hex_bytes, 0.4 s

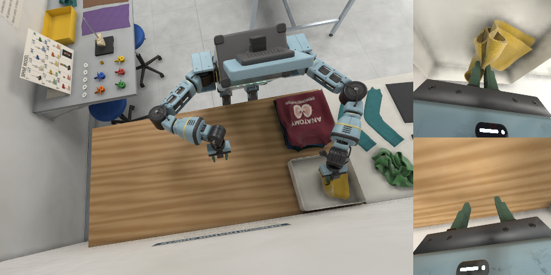R -22 1087 251, 4 95 -30, 99 1 17, 54. L 548 1171 147, 17 91 -38, 98 -12 15, 9. Base. Camera 1270, -8 94 32, 100 9 0

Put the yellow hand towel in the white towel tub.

80080080080080080083288463F9457FF8267EBF2C800800800
